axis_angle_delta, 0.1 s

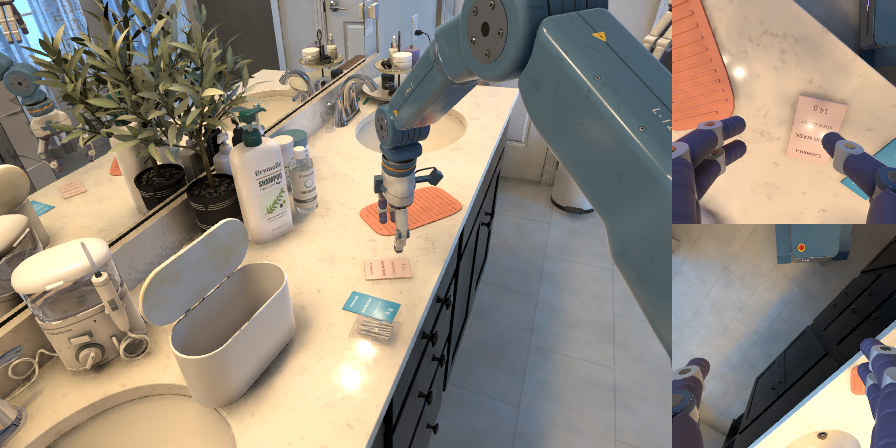R 546 -225 1240, 0 0 -100, 0 100 0, 126, tips 0 -75 146, 12 74 147, -12 74 147. L 661 230 971, 12 0 -99, -97 20 -12, 66, tips 0 42 145, 12 -41 147, -12 -41 146. Camera 19 533 1493, 78 -23 -58, -33 -94 -7

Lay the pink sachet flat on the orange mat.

right position: 0.0 0.0 0.0; rotation: -0.25 -0.97 0.00 0.1
left position: -1.1 1.1 -0.4; rotation: 0.09 0.71 -0.70 3.6; gripper: 6.6; thumb: 0.0 0.0 0.0; index: 0.0 0.0 0.0; middle: 0.0 0.0 0.0
